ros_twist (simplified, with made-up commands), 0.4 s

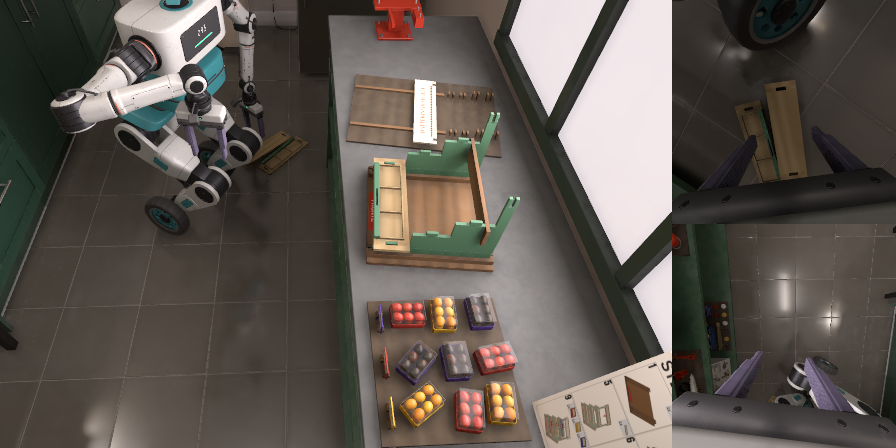R 351 -320 785, 0 0 -100, -95 -31 0, 76. L 22 415 162, 8 -3 -100, -93 35 -9, 100. Base. Camera 1090 -1151 1816, -22 57 -79, 91 40 4

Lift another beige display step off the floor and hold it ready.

right_twist: {linear: {x: 0.000, y: 0.001, z: -0.090}, angular: {x: 0.00, y: 0.00, z: 0.00}}
right_gripper: {position: 0.076}
left_twist: {linear: {x: 0.001, y: 0.000, z: -0.091}, angular: {x: 0.00, y: 0.00, z: 0.00}}
left_gripper: {position: 0.100}
cmd_vel: {linear: {x: 0.000, y: 0.000}, angular: {z: 0.000}}
